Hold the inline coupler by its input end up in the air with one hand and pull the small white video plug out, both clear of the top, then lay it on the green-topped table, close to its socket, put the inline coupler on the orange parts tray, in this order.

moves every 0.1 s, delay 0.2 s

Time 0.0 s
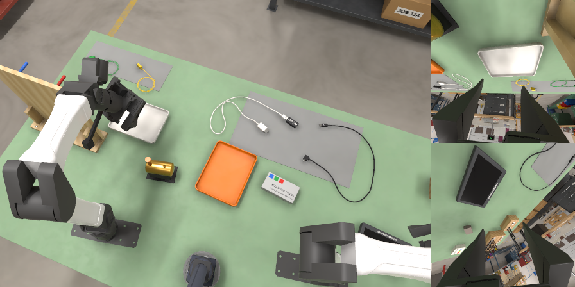C566 R614706282527584547464463586075 L432716368535584541425499566075

hold
R499501505499497497500 L508499499495495496500
R498503514498493494500 L520498497488486490500
R492505530498484490500 L535496498480476483500
R484507550498473486500 L550493500471466477500
R475512567498464487500 L563492502465459474500
R471519580497458489495 L571492503461454473493
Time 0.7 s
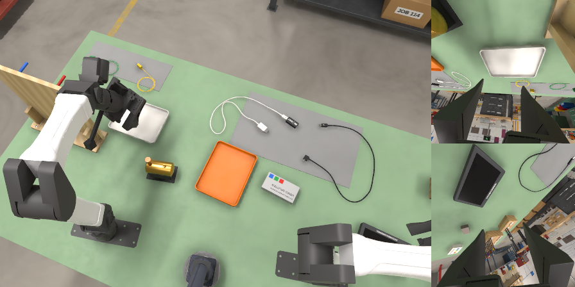C566 R614706285526584547459465584075 L434716367536585539421505561075

R470521587498454488500 L575494503457452474500
R472518592499451484490 L577495502455451477489
R472515594501449482500 L577495502453451479500
R469514594503448481484 L576494503452451483493
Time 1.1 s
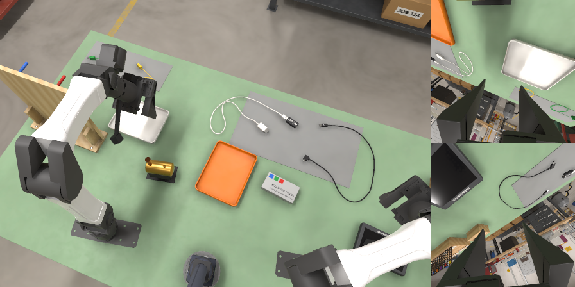C566 R604709304512583554426471561075 L450714370542586529411533530068

R465514592505447482500 L575493504451450486500
R461511591507445484495 L574493505450450489494
R458508591510444485500 L573494506449450492500
R455508589511443485495 L572496505448450496493
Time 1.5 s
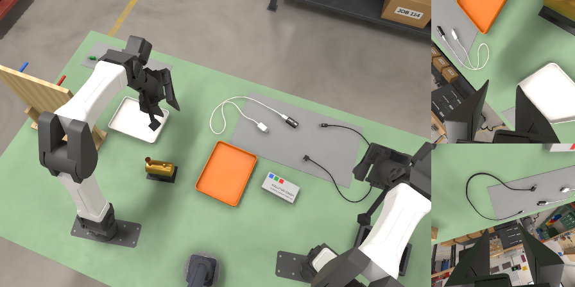C566 R593715327492584554404479519059 L469714372547587515415550482056

R453512585511443487500 L570498504448451499500
R452519581509444489495 L568500502449452502494
R456527574507447492500 L563500501452457504500
R462536565506453493500 L556501501458463505500
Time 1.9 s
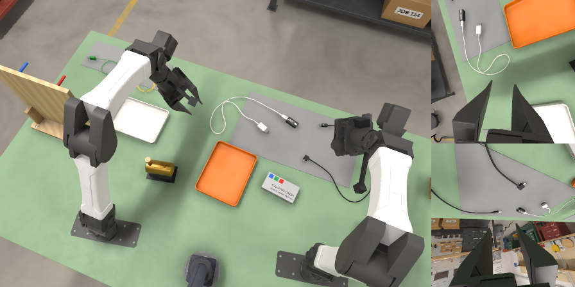C566 R581718348476584549405489471049 L487713374550587500433539436043

R469537552505462495500 L546501502466471505500
R476534539505472497500 L536503502476480504500
R482525528 L525504500
hold
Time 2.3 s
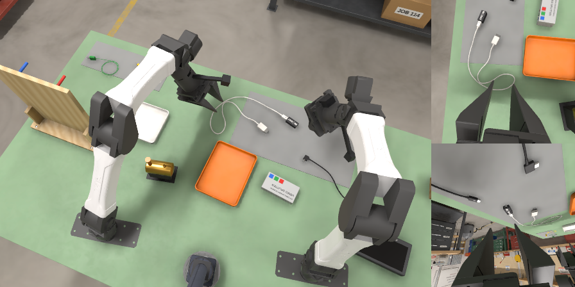C566 R571726366463584539425497434044 L504712376550586487457512410037

R491505517
hold
hold
R496504511502497501500
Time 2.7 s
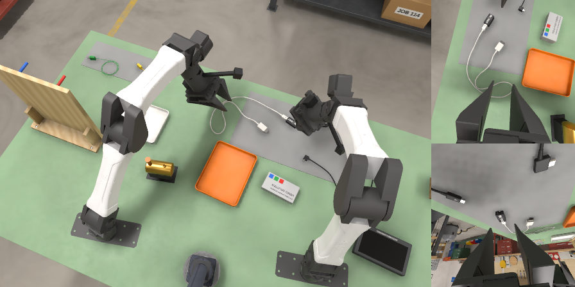C566 R567733370459585533434497425044 L509712376550585483466501406037

R492513508498497500497
R490522509495497500497 L504503499497500499500
R488530510492497499500
R488533511492497499500
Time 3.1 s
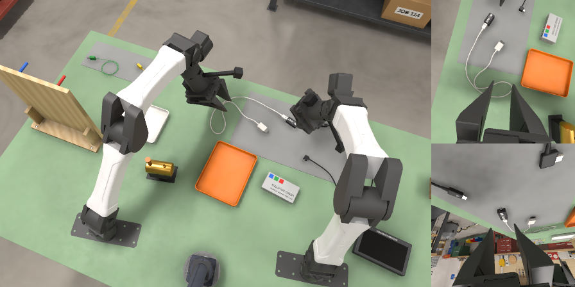C566 R567733372459585534435499424041 L509712376549585483467500405037

R490532510492497499500
R493527508
R496521506495499499500
R497514505
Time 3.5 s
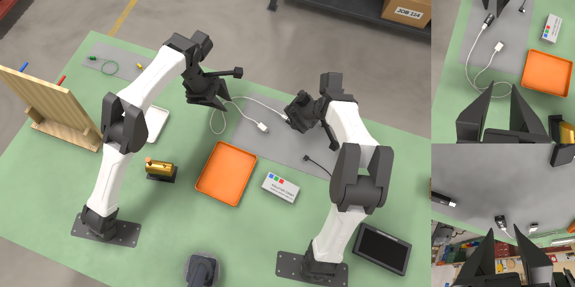C566 R564740374458586528437494422041 L509712376549585483467500405037

R498509504
hold
hold
R499506502499499499460
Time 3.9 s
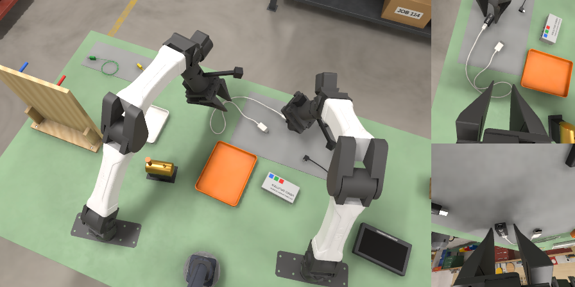C566 R563744375457587525438492422041 L509712376550585483467500406037

hold
R500506503499499498500
hold
R499503502
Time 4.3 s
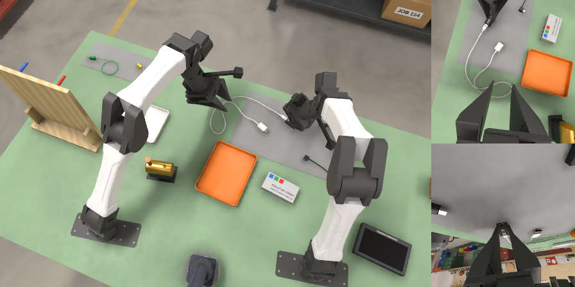C566 R563744375457587524438491422020 L509712376550585483467500406037

R499487500 L506501499497501498500
R496470497500499499500 L510498498498501496500
R489457494500497500500 L516495498498502493500
R480447491501494501500 L520493498498504490497
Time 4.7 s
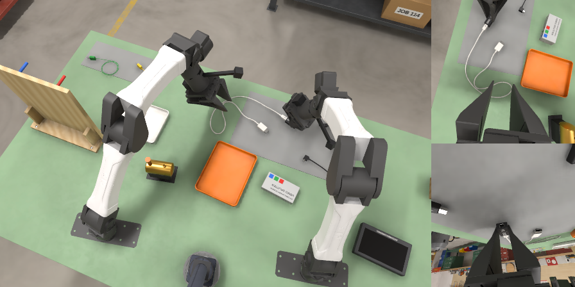C566 R563744376458587524438491422019 L509712376550585483467500406037

R467441488502490502500 L526492498498505487497
R454440485503487502500 L531492499498505485500
R445446483503486502500 L532494497497505484500
R439455480502486503500 L532498495497505485500
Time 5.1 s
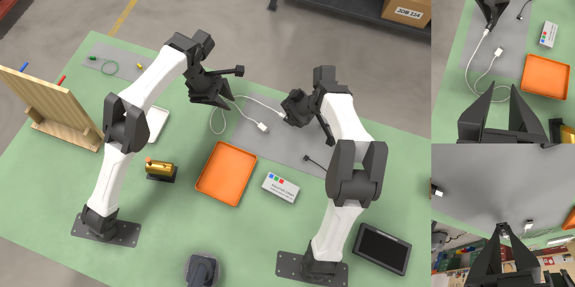C566 R560735374457587522441490420019 L512710376554582481466501406034

R440463479501487503500 L529505493495505487500
R444467481500489503500 L525511492494504489500
R454470486501491503500 L520516491494503491500
R463471492502493502500 L516518492494503494500
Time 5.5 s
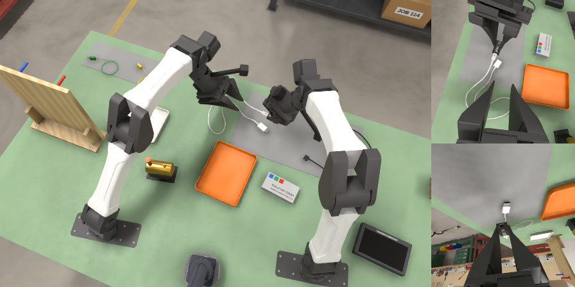C566 R544726370453587517453491412019 L519709374562575477462503407034

R475475496503496502500 L511519492494502496500
L509514494495502497500
L507511496496501498500
R496484499 L505511496
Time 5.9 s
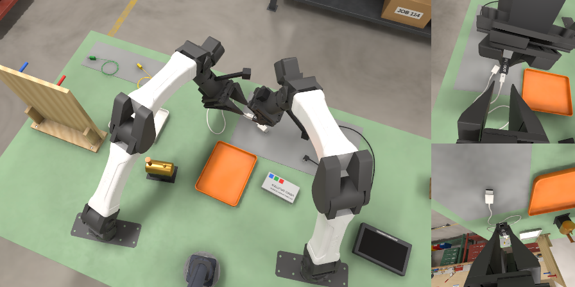C566 R535723368452587513460491409019 L522711372564572474460502408034

hold
hold
L505512496497502501497
L507513495499503502500
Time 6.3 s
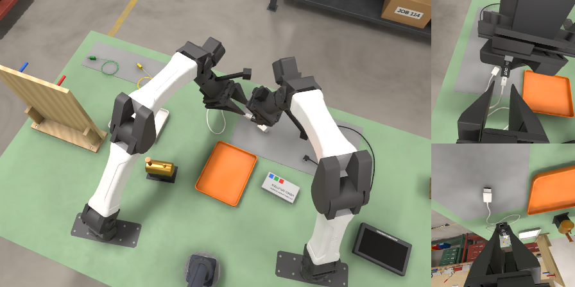C566 R534722367452587513460491409019 L523711372565571473460503408034

L508517495499504503500
L509519495499505504500
L508518495
L506517495
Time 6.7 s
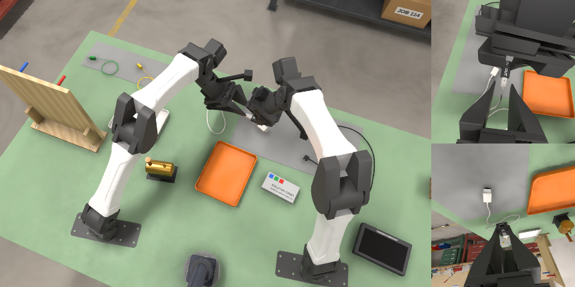C566 R534722367452587512460491409019 L524713372564571472459502409031

hold
hold
L501512498
hold
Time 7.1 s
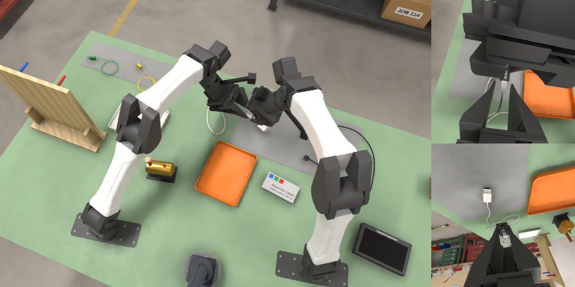C566 R534722367452587512460491409019 L525714371563572470456501410031

L500511499500501502495
L500505498502501501500
L500499498504501499500
L500498498505501498500
hold
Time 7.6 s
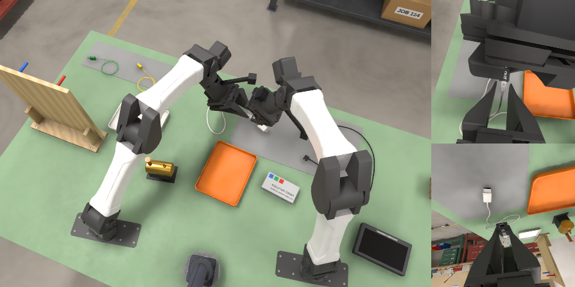C566 R534722367452587512460491409019 L525714370563572470456501410026

hold
L502485500507501497475
hold
hold
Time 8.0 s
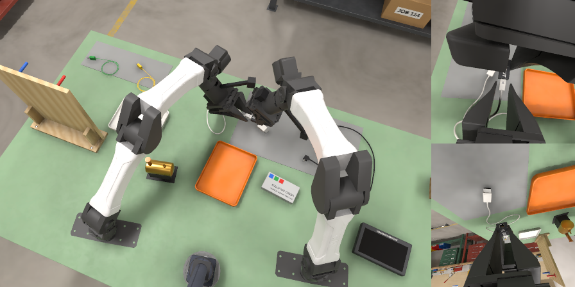C566 R534722367452587513460491409019 L525718370562572469456500410026

hold
R500487499502501501500 L500489500504501499500
R512496493497502496500 L491498509503498502500
R525506486492504491500 L481508518502495506500
R536510478488506487500 L472512525502492509500
R545512471485507483500 L466516529502491511500
R552513465482508481500 L461518533503489513500
R558513460480509479500 L456519537503488515500
R562513458479509478500 L453520538503488515500
R564513457478510477500 L452520539503487516500
R564513456 L452520539
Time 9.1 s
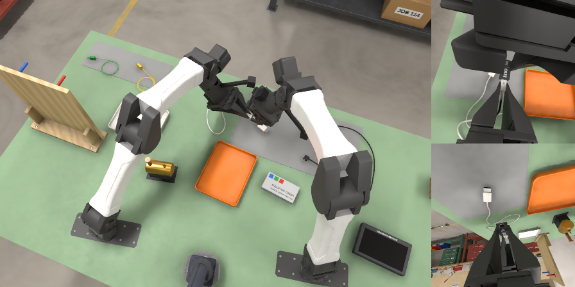C566 R535722367453588512459491409019 L524718372562573471457501410010

R558512459
hold
hold
hold
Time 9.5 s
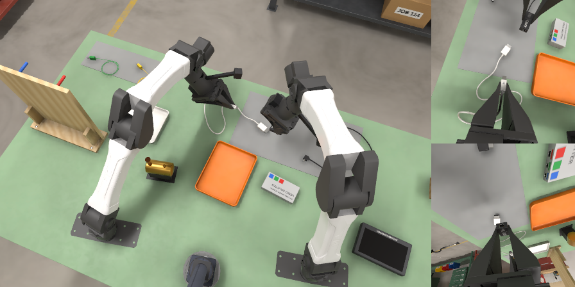C566 R550725359468595503449485415019 L512722382557580480468499405010

hold
hold
hold
R507498492499498500500 L510497495503501500500
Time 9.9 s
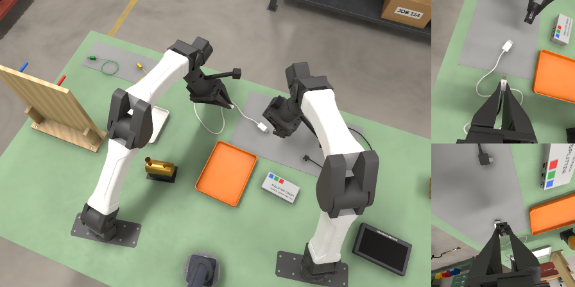C566 R551725357471596500449484416019 L512723382556581480468499405010

R515494490500496502500 L520497489504503498500
R529492485501495503500 L532509479503506498500
R543491480 L542522468501509498500
R551489476501497504500 L548526460500511499500
R550488475501498503500 L550526458500511498500
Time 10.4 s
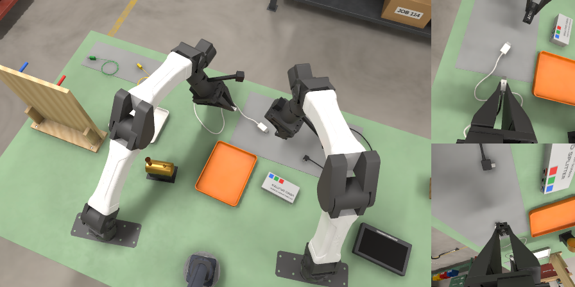C566 R554726356470595499450484415019 L515724379555581479465499406010

R540491479501499503500 L554524460501511497500
R527493483500499503500 L555525463501510497500
R516495488 L550533465500508499500
L543538467500505501500
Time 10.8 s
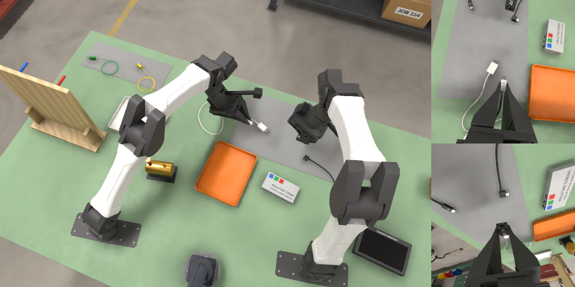C566 R568724351469595500448484416019 L528727368555580475455503411010

L534537474500503501500
R498495495501499502500 L524534481500501501500
L513534487499500503500
L504536491
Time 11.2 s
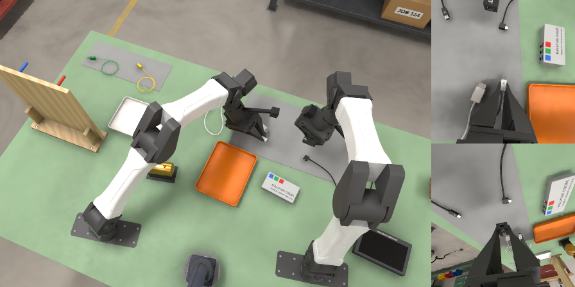C566 R571724350469595500449483416019 L540734357553579470448502414010

L499533495498499505500
hold
hold
hold
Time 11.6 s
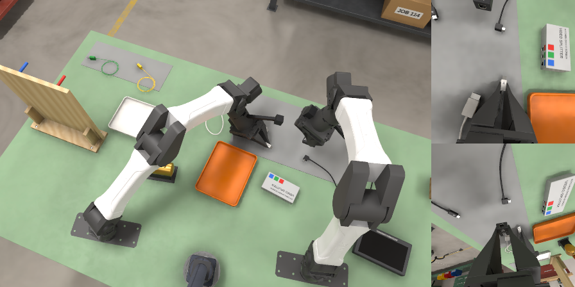C566 R571724349469595500449483416019 L542738354552579469448501415010

L498517500499499503517
hold
hold
hold
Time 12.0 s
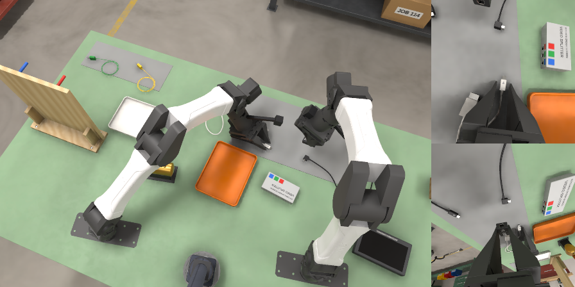C566 R571724349469595500449483416019 L542739354552579468447500415027

L498513501
L493491501500500502500
R497495497 L485466503501500502505
R489497502505503502500 L472449509502499505500
R478499506508507503500 L459436516505497508500
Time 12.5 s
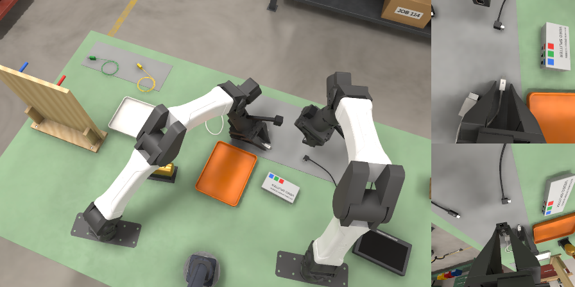C566 R571724349469595500449483416019 L542738354552579468448500415027

R460499506511510505500 L452427527508495507500
R443497504514512506500 L452427535511494505504
R427495500515512508500 L459439534511494502500
R419493496516513509500 L469457528509495502500
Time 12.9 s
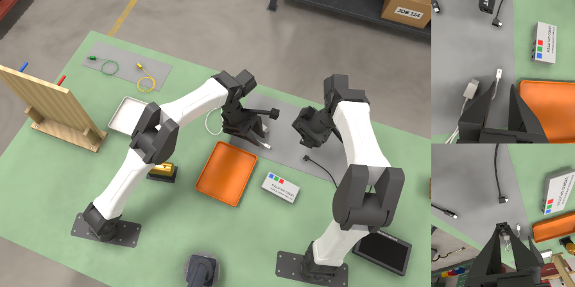C566 R568725349468595503446485417019 L534729357548582470450498414036

R418492495517514508500 L479476517
R421493496517514507500 L487486509504499502500
R423497495516514507500
R428505493515513506500
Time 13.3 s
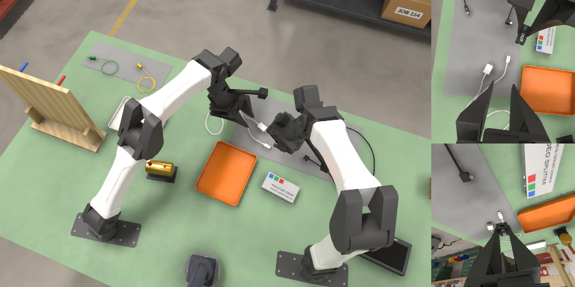C566 R547725345464592515443491418019 L526717366549584478455503411036

R437518490509510503500
R446530487504507500500
R461532487500504498500
R473529489498502497500
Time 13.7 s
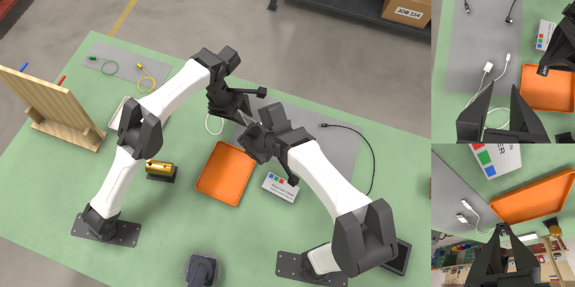C566 R528727340461589524440495420019 L525717366548585479455503411036

R485524492
hold
hold
hold
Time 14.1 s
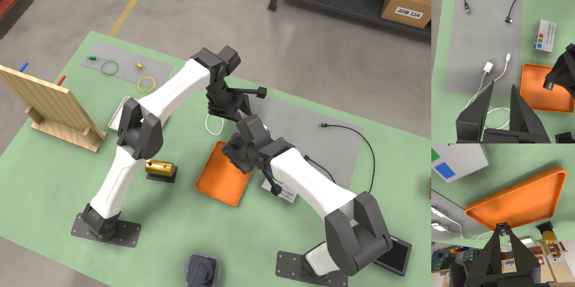C566 R519734336462590523440495420019 L525717366548585479455503411036

R499507505503500502500
R499510508505498503500
R501520507504498503500
R503529505503498502500
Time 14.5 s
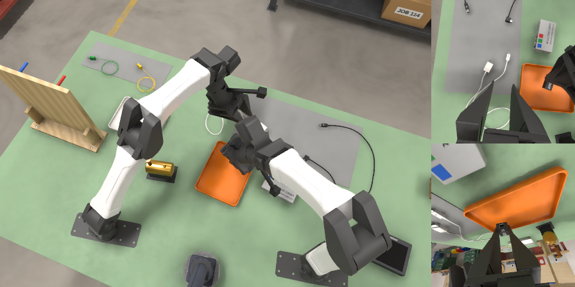C566 R519734337462589524439495421019 L525717366548585479455503411036

R504531502501499502500
R506532500500499501500
R505528497499499501500
R505520496499499501500
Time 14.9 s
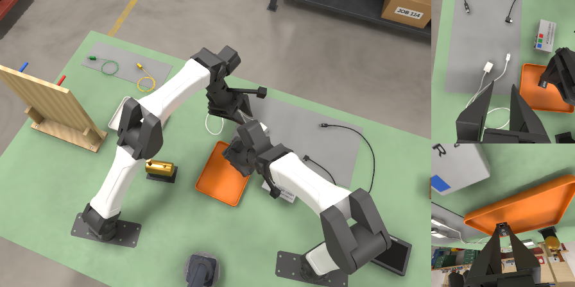C566 R520741337462589525439496421019 L525717366548585479455503411036

R502513498
R501509500500499501500
hold
hold
